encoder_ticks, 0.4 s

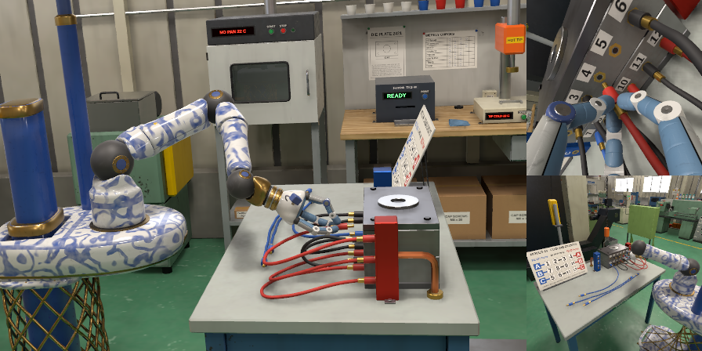R joints -39 70 -68 127 159 67 67, 628 -129 958, 90 -11 -43, -43 4 -90, 6, tips 0 -8 145, 11 6 146, -11 6 146. Torso joints 559. Base. Camera 535 -1761 1525, -4 97 -26, 100 3 -6
1604,2849,1272,3489,3856,2805,2815,6,0,-8,145,11,6,146,-11,6,146,559,0,0,2048

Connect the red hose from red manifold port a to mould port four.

1605,2837,1273,3449,3827,2748,2838,9,0,8,135,-13,-7,129,14,-7,129,559,0,0,2048
